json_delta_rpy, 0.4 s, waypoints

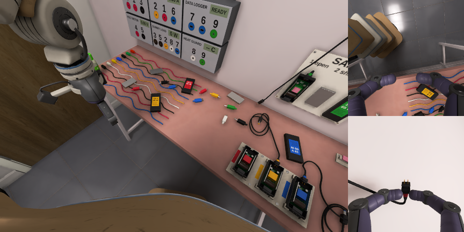R 461 -425 879, 96 8 26, -27 41 87, 9, tips 0 -14 130, 0 12 130. L 288 232 207, 0 0 -100, 64 77 0, 32, tips 0 25 130, 0 -24 131. Base. Head 9 54. Camera 87 10 525, 58 9 -81, 16 -99 0

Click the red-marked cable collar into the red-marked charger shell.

{"right": {"position": {"x": 0.9, "y": -0.7, "z": -0.4}, "grip": 0.00, "thumb": {"thumb_x": 0.0, "thumb_y": 7.1, "thumb_z": -4.3}, "index": {"index_x": 0.0, "index_y": -11.9, "index_z": -7.0}}, "left": {"position": {"x": 0.6, "y": -0.4, "z": 0.0}, "thumb": {"thumb_x": 0.0, "thumb_y": 0.6, "thumb_z": -0.3}, "index": {"index_x": 0.0, "index_y": -0.5, "index_z": -0.2}}, "base": {"forward": -23.7, "left": -41.1, "turn_left": -0.6}}
